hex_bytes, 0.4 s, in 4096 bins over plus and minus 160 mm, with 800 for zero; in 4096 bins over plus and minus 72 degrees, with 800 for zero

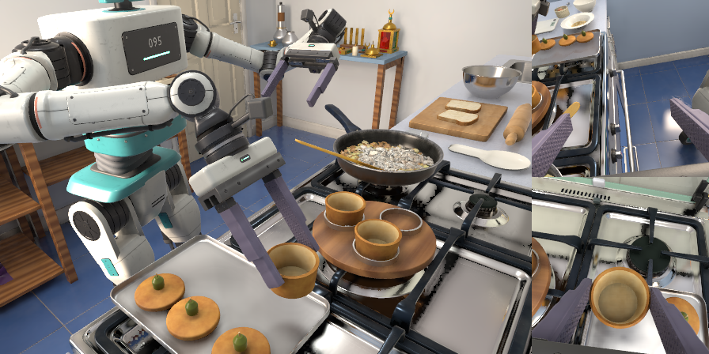R 24 350 414, 48 78 -39, -63 0 -78, 74. L 46 277 943, -49 57 -66, -78 5 62, 128. Base. Camera 493, -1 47 88, 100 3 0

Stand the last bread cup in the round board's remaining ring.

9083847FB87F8057606EE800800800800800800000800800800
